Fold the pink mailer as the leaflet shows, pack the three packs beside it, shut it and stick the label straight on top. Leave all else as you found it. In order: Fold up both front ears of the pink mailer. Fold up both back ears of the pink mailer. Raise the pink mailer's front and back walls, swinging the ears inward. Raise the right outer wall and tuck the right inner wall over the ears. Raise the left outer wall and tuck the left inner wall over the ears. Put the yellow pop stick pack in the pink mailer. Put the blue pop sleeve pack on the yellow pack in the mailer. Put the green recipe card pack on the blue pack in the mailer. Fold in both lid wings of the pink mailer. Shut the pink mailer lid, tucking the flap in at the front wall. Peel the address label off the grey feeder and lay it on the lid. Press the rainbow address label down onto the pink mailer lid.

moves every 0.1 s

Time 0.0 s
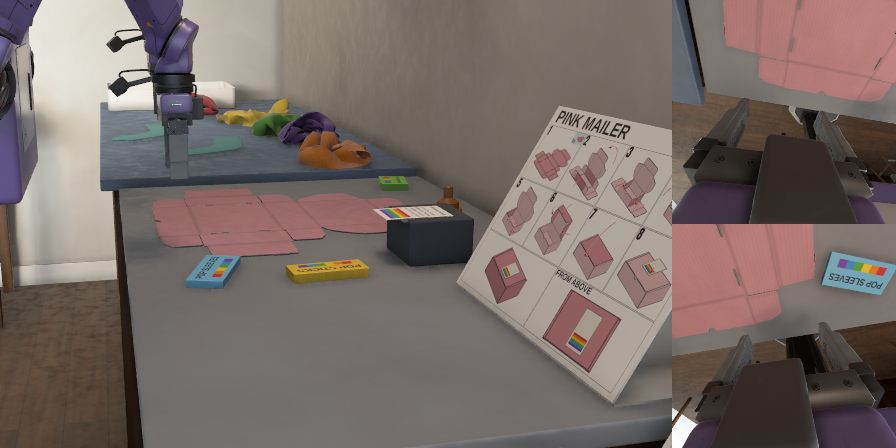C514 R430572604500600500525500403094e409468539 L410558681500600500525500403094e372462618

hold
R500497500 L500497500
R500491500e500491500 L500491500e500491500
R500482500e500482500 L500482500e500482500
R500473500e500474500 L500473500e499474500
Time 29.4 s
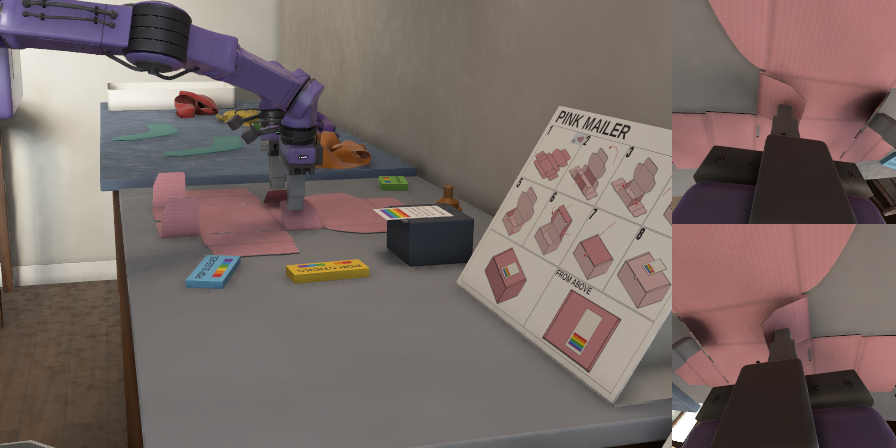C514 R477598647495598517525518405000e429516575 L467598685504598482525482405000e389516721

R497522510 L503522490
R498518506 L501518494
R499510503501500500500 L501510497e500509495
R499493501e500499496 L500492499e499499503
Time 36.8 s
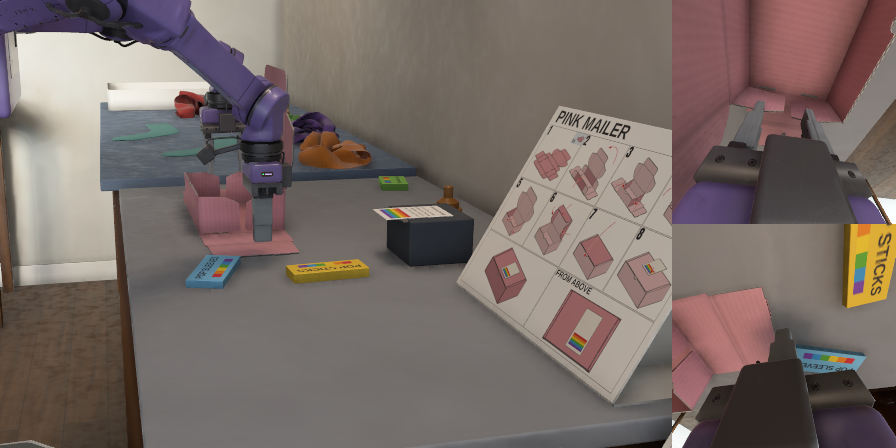C514 R466597590500600500525500403000e419496539 L440587689502600500403502474054e378511740

hold
R504503502
hold
R504503502
hold
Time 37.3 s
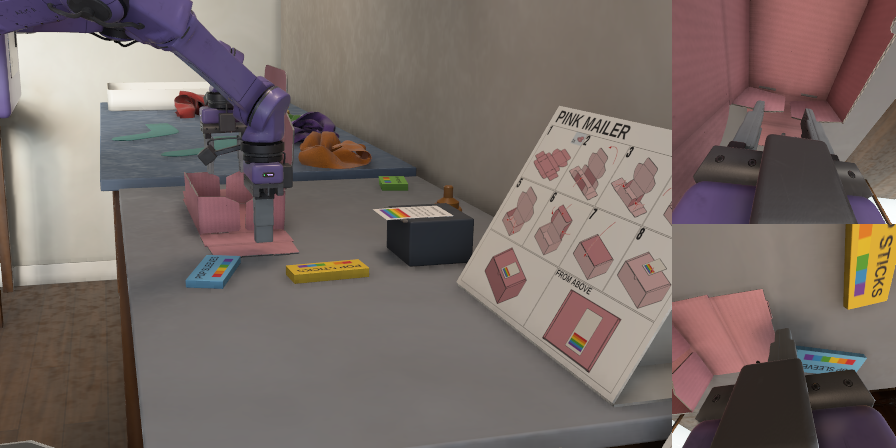C514 R467597590500600500525500403000e419496539 L440587689502600500403502475054e378511740

hold
hold
R502512502
R501522503e505510506
R501524503e506513507
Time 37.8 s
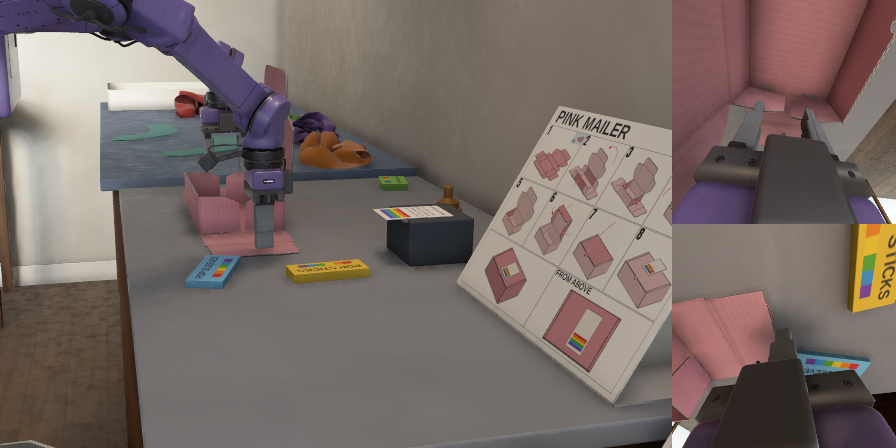C514 R467601590500600500525500403000e420498540 L440587689502600500403502475054e378511740

R501519503
R502511503
R501508504
R501505506
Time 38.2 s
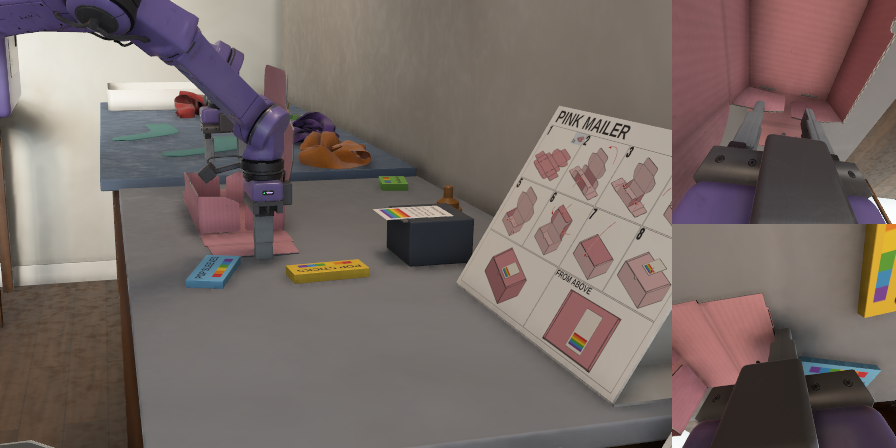C514 R466605591500600500525500403000e421500542 L440587689502600500403502475054e378511740

R500503508
R500499508
R501493506
R501485506
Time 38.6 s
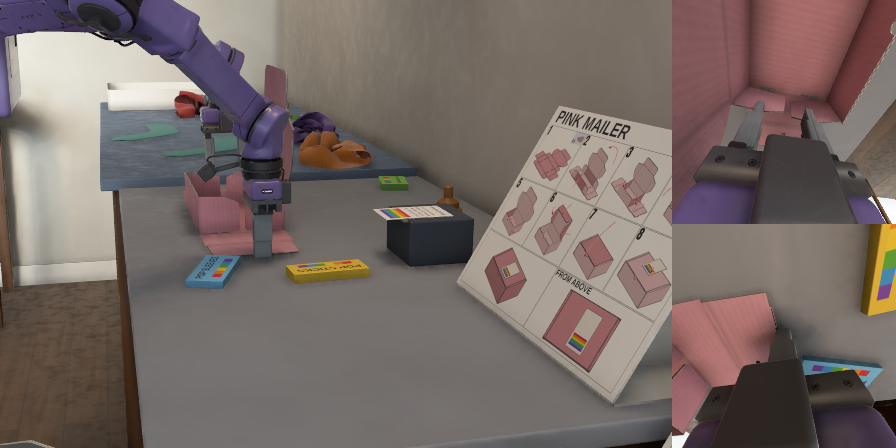C514 R466604592500600499525499403000e422500542 L440587688501600501403502474054e378511740

R501478508
R500473511
R499471514e495487495
R497472520
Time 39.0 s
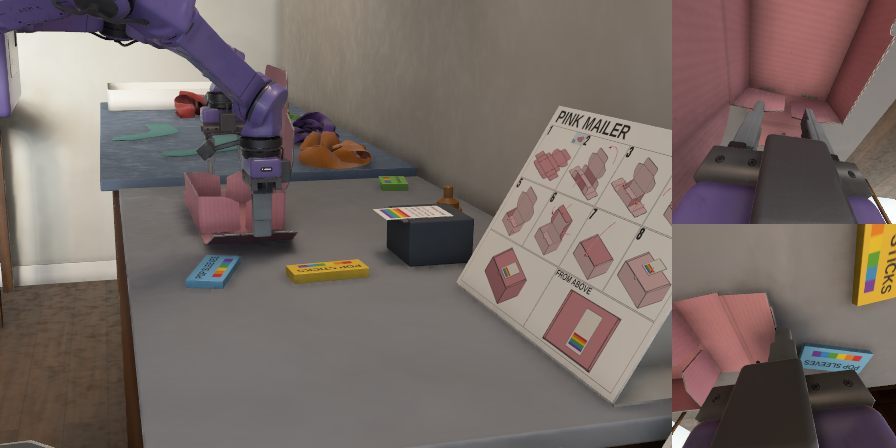C514 R466596594500600499525499403000e421495541 L440587688501600501403502475054e378511740

R496477524
R497485521
R499494513
R504508495
